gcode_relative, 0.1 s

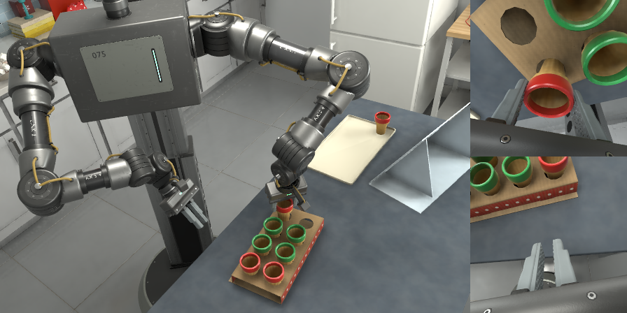R 354 120 973, 38 49 -79, 79 -61 0, 13. L 319 371 949, -29 -4 -96, 14 -99 0, 54. Base. Camera 1224 216 1905, -77 3 -63, 12 99 -11

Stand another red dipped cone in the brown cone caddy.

T2 G91 G1 X-0.7 Y-0.2 Z-5.2 A0.0 B0.0 C0.0 S53.3
